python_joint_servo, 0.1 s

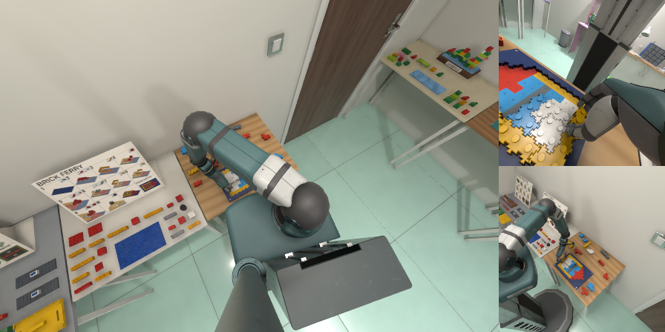R joints -37 80 85 55 -157, 350 183 44, 7 -24 -97, -95 -32 1, 38, tips 17 19 124, 21 73 125, 4 72 126. Torso joints 825. Base. Camera -2 157 994, 40 -11 -91, -27 -96 0
arm.servo_j([-0.641, 1.390, 1.479, 0.967, -2.742])
arm.gripper.move(0.038)
arm.move_thumb(0.017, 0.019, 0.124)
arm.move_index(0.021, 0.073, 0.125)
arm.move_middle(0.004, 0.072, 0.126)
torso.move(0.825)
base.move(0.000, 0.000, 0.000)

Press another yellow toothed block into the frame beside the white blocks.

arm.servo_j([-0.642, 1.405, 1.464, 0.968, -2.742])
arm.gripper.move(0.023)
arm.move_thumb(0.016, 0.029, 0.122)
arm.move_index(0.020, 0.069, 0.125)
arm.move_middle(0.004, 0.067, 0.125)
